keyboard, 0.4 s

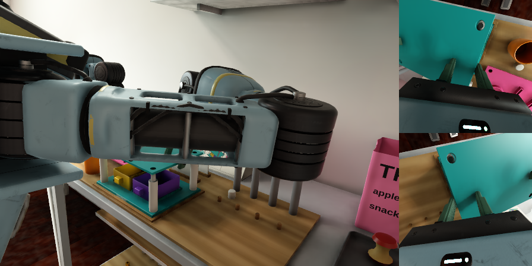R -52 275 663, -26 94 22, -73 -34 60, 45. L -220 274 804, 26 94 -22, -73 34 60, 45. Base. Camera 417, 1 29 96, 100 -5 0

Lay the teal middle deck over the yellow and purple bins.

R> f17 w1 x1 L> f18 x1
